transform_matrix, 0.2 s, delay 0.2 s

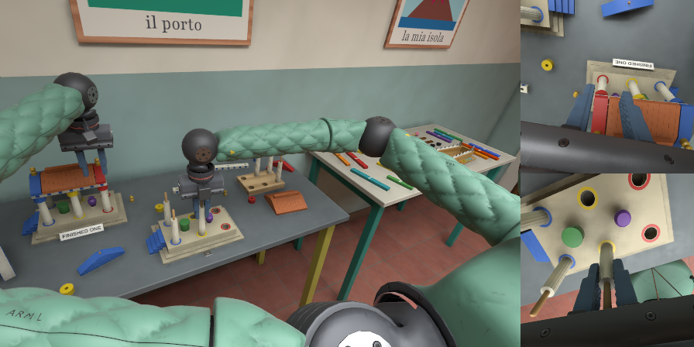R 577 387 114, -1 0 -100, 17 -98 0, 16. L 666 660 211, 0 0 -100, -17 98 0, 32. Camera -58 411 651, 82 -23 -53, -21 -97 9
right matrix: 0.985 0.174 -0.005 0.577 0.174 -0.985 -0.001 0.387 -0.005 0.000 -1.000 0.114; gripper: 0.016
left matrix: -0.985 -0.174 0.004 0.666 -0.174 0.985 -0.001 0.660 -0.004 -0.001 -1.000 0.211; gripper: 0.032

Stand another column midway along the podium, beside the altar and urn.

right matrix: 0.985 0.174 0.001 0.578 0.174 -0.985 0.002 0.388 0.001 -0.002 -1.000 0.095; gripper: 0.000
left matrix: -0.985 -0.174 0.004 0.665 -0.174 0.985 -0.001 0.660 -0.004 -0.001 -1.000 0.211
